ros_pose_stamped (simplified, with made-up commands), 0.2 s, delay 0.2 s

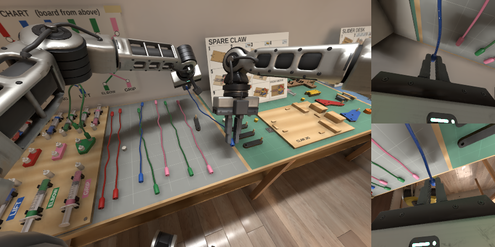R 401 -58 79, -50 -11 -86, 28 -96 -4, 12. L 675 138 82, 62 11 -78, -42 89 -21, 12. Base. Head 13 43. Camera 121 18 379, 71 16 -68, 22 -98 0
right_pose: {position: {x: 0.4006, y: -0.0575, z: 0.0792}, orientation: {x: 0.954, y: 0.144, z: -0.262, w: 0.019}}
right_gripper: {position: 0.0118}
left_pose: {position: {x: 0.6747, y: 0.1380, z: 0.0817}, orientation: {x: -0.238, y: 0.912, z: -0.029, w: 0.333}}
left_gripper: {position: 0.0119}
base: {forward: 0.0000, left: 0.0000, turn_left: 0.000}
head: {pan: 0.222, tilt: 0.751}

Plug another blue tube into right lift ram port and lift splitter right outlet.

right_pose: {position: {x: 0.4534, y: -0.0454, z: 0.1685}, orientation: {x: 0.978, y: 0.171, z: -0.117, w: -0.028}}
right_gripper: {position: 0.0000}
left_pose: {position: {x: 0.6422, y: 0.1852, z: 0.1709}, orientation: {x: -0.418, y: 0.847, z: -0.164, w: 0.286}}
left_gripper: {position: 0.0000}
